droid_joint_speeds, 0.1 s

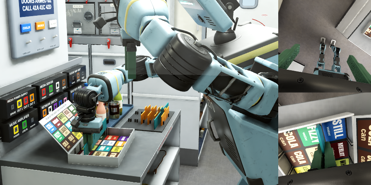R joints 103 37 -98 85 -96 79 -25, 543 -228 50, -1 -4 -100, 96 -27 0, 3. L joints 135 35 -72 101 118 -115 76, 400 162 435, 0 0 -100, 0 -100 0, 110. Torso joints 455. Base. Camera 471 1219 639, -9 -97 -25, -100 9 0

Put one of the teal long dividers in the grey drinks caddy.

[-0.10, 0.06, 0.00, 0.00, -0.04, -0.13, -0.02, 1.00, 0.00, 0.00, 0.00, 0.00, 0.00, 0.00, 0.00, 0.00, 0.000, 0.000, 0.000, 0.00]
